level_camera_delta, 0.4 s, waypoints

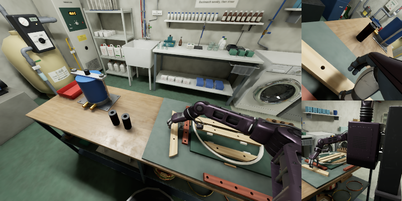R 144 522 329, 0 100 0, -98 0 20, 45, tips 13 11 105, 20 68 106, 5 68 106, -8 33 56, -18 33 50. Base. Head 6 43. Camera 582, 0 68 73, 100 0 0

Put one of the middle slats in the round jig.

R501525500500500500501t500499500i500500500m500500500l500500500 B500500500
